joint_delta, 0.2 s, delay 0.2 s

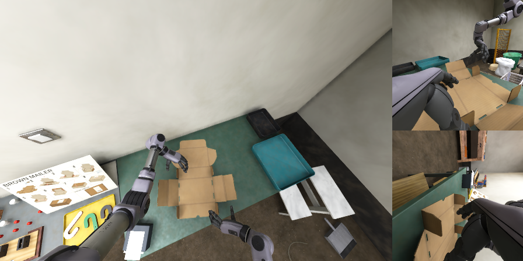R joints -45 7 122 64 -62 -154, 186 -135 122, 71 30 -64, -44 89 -7, 96, tips 15 -12 123, 26 105 125, 5 106 125, -16 107 122, -39 99 105. L joints 18 3 67 54 -109 -71, 371 151 121, -51 -19 -84, -8 98 -17, 96, tips 15 12 123, 26 -106 124, 5 -106 125, -16 -106 121, -40 -102 103. Torso joints 658. Base. Head 8 62. Camera 224 9 952, 47 7 -88, 14 -99 0

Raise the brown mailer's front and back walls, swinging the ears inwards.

R533481401520518426479t500518501i499487501m500487500r501486500l503487504 L526498389477552428475t500481502i498518501m500514500r501515500l502508504 B500500500
